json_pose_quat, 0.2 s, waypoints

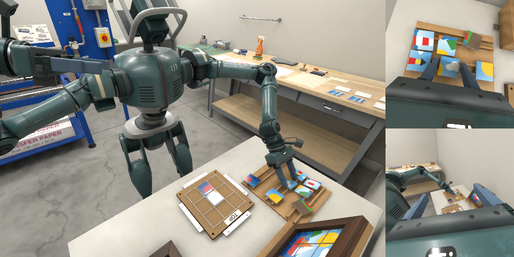R 358 -226 488, 31 94 -17, 94 -27 23, 110. L 580 300 35, 65 2 -76, 3 -100 0, 54. Base. Camera 786 -275 603, -69 44 -57, 54 84 1
{"right": {"position": [0.358, -0.226, 0.488], "rotation": [0.316, -0.561, -0.517, -0.564], "gripper": 0.110}, "left": {"position": [0.580, 0.300, 0.035], "rotation": [0.006, -0.937, -0.014, -0.348], "gripper": 0.054}, "base": [0.000, 0.000, 0.000]}

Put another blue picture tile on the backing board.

{"right": {"position": [0.358, -0.227, 0.487]}, "left": {"position": [0.580, 0.300, 0.033], "rotation": [0.006, -0.937, -0.013, -0.348]}}
